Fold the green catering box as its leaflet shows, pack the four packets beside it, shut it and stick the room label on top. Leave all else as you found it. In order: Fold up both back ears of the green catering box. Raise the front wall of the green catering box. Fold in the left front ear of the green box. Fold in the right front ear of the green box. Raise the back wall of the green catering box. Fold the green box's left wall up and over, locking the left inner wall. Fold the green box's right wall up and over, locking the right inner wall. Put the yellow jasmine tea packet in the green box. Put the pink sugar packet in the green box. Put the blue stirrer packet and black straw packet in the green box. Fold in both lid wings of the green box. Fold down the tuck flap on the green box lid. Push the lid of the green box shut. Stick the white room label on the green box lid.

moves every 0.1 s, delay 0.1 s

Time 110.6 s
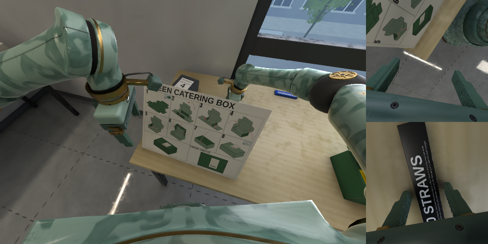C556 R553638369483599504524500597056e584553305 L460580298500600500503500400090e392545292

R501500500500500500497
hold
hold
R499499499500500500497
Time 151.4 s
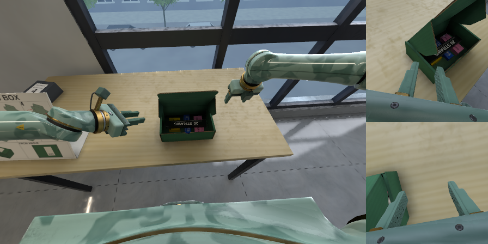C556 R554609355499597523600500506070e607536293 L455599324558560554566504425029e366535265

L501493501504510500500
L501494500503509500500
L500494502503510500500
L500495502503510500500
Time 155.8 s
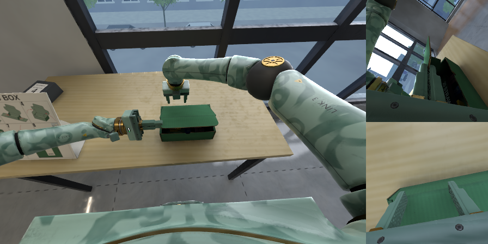C556 R487621364499598520600500506070e544548311 L476602318600500507502594466002e376567270

hold
hold
hold
R499504496
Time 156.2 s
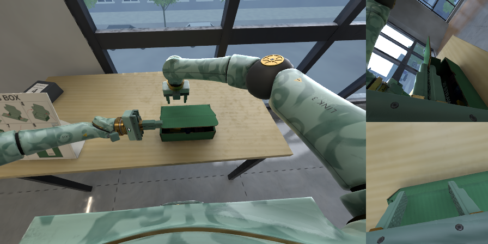C556 R487622364498598520600500506070e544548311 L476603318600500507502594466002e377567270

R498509493 L500501500504500501500
R498512494 L500507499519500501500
R500511497 L500513498535500502500
R500507499 L501515498543500503500
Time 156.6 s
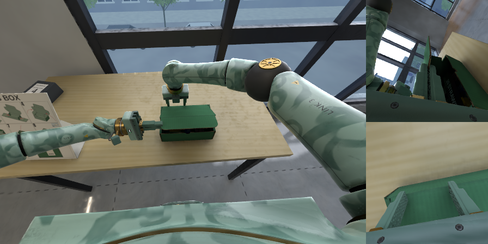C556 R486625362498598521600501506070e544549311 L476605318600500506501599484002e377569270

R501507499 L501515501545500503500
L501514505545500502500e508516497
L501513507545500502500
L501512509545499503500
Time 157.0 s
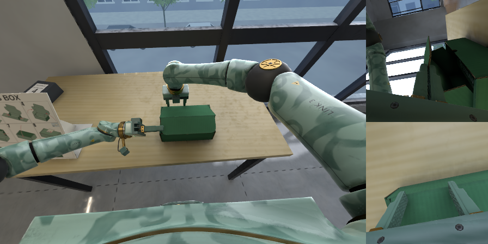C555 R486625363497598521600502506070e544550311 L476612319600499506498588548002e380576267

L501510510546499503500
L501507510543500503500
L501504509537500502500
R501505499 L501502506523500501500
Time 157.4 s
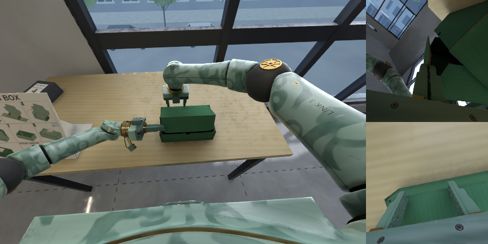C556 R486625362497598520600502506070e544550311 L476616323600500506494542590002e384583266

L501500502509500500500
hold
L501498501503500500510
L501498501503500500507
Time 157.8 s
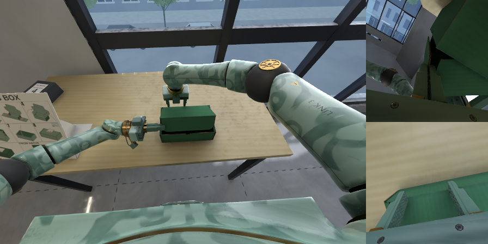C556 R487626363498598521600501506070e544550311 L476617324600500506494531595003e386585266

hold
L500500502
L500499500499499500500
L500495495497499500500
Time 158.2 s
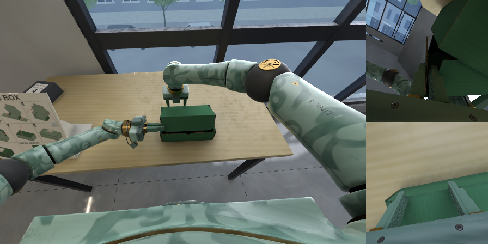C556 R487626363498598521600501506070e544550311 L476616323600500506494529596008e386585266

L501490489494500500514e489492495
L501486486493500500500e487490495
L497484488493500499533e486489493
L480484492494500499500e483485490
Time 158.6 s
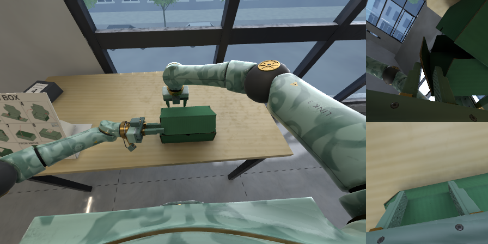C556 R487627362498598521600501506070e544550311 L476612319600500506494537593037e382582264

L466486496495500500500
L475491498497500500500
L492496499
L500499500
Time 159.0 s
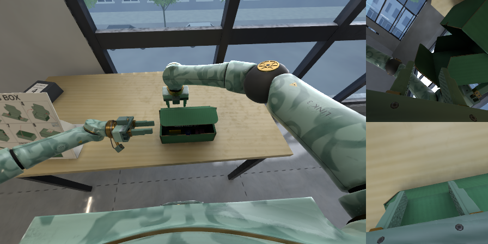C556 R487627362498598520600500506070e544550311 L466607317600500507494542590044e375576260

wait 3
R501500500
hold
hold
R500492501
R500485501
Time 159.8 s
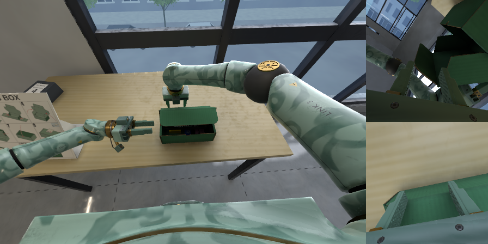C556 R487627362498598520600500506070e544550311 L466607317600500506494542591044e375576260

R498490495
R497502489500501500500
R498509491
R499511497
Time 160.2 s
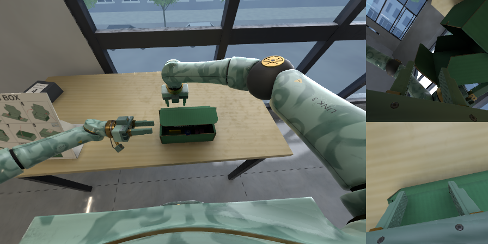C556 R486624360499598521600500506070e545548311 L466607317600500506494542591044e375576260

R500509498
R500503499
hold
hold
L505471496502490504460
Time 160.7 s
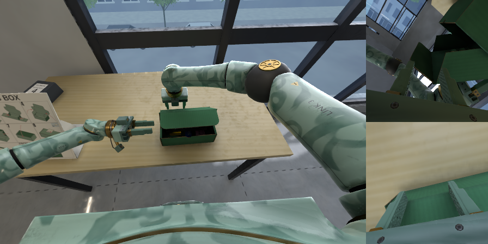C556 R486627359499598520600500506070e544550311 L466607317600500506494542591044e375576260

L512447493503482507460
L526459494502486505468
L539485500
L539501504
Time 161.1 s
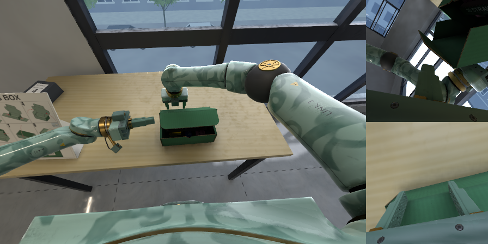C555 R486627360499598521600500505070e544550311 L472593316597507523476538589000e369569255

L530507503
L516511500
L505513499
L501518498
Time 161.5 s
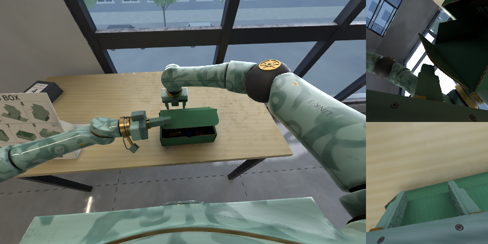C556 R486627359499598520600500505070e544550311 L485595317597506524475538589000e376575262

R500500500 L500522496e505510496
L500524497
L500523501501500501500
L500520505504500501500
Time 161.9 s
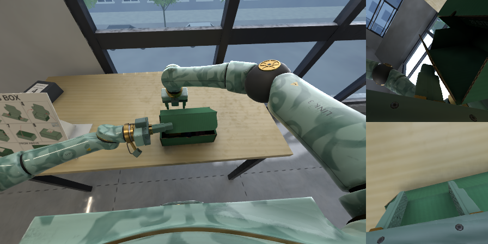C556 R486627360499598520600500505070e544550311 L485604316597506524476539589000e378580260

L500516507510500501500
L500511508524500502500
L500509507534499503500
L500511503530499503500
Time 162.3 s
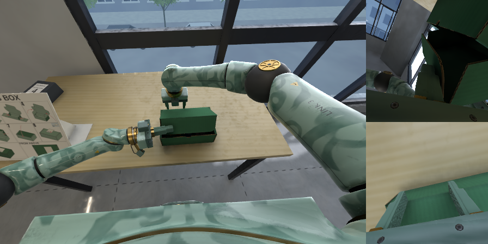C556 R486627360499598521600500506070e544550311 L485611318597503524475521595000e382587258

L500515498520499502500
L501516496512500501500
L501516495507500501500
L501516495502500500500
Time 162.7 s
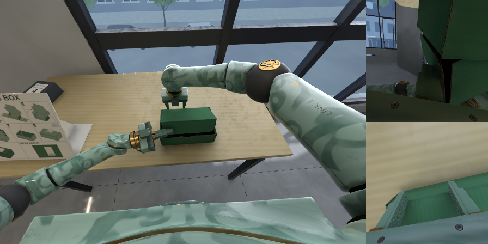C556 R486627360499598521600500505070e544550311 L485617318597498525475488596000e387594253

L501516495498500500500
L500510497
L500503498
hold
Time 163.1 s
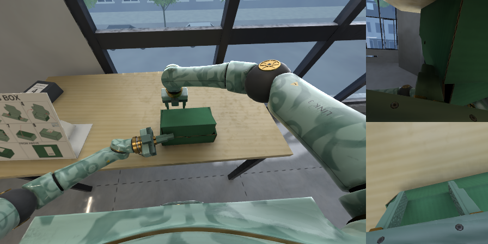C556 R486627360499598521600500505070e544550311 L485623316597497525475488596000e389597251

hold
hold
R507480487500499500500
R514462472
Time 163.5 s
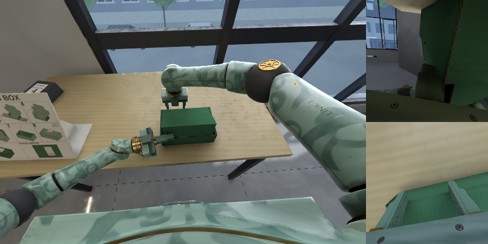C556 R486626359499598520600500505070e544550311 L485623315597498525475488596000e389597251

R521461458500499501500e542460505
R523471448 L501499498498500500500
R522479443 L501497491488500499500
R520487444 L498493482480501498500e483485498
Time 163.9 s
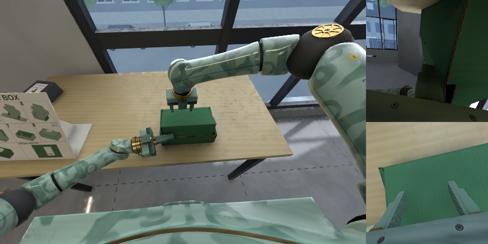C556 R495611340498598521600501507070e561535312 L485623315597498525475492596000e389596251

R513504462 L484490472485501499500
R505519483 L472489468
R500524493 L479493479
R500520495500500500500 L493497492
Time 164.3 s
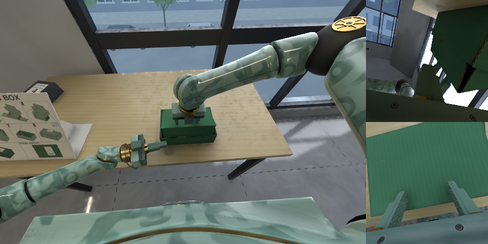C556 R500615326498598521600500507070e567532312 L478619304597502525475509597000e379589245

R501520496 L500499499
R501520497
R501521498
R501521499
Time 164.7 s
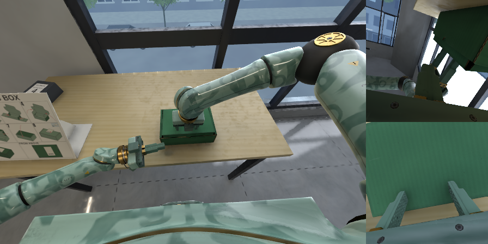C556 R500623325498598521600500507070e566538312 L477619303597502524476508597000e377588243

R501513500
R500504500
hold
hold
R500473500 L476487499487493496500
